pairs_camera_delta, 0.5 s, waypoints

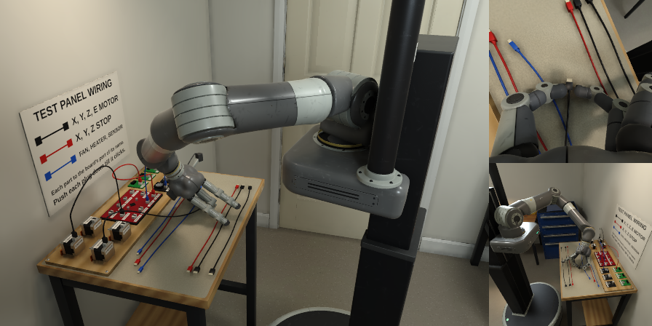R -126 135 1249, 43 61 66, 73 20 -65, 11, tips 0 -18 158, 30 125 157, 0 16 160, -30 124 157. Base. Camera 694, -1 -89 -45

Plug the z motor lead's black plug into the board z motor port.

position x=+0 y=+2 z=+1 rotation rx=+0.0 ry=-0.1 rz=+0.1 grip=-11 thumb thumb_x=+0 thumb_y=+5 thumb_z=-1 index index_x=+0 index_y=-1 index_z=+1 middle middle_x=+0 middle_y=-5 middle_z=+0 ring ring_x=+0 ring_y=+0 ring_z=+0 | base forward=+0 left=+0 turn_left=+0.0
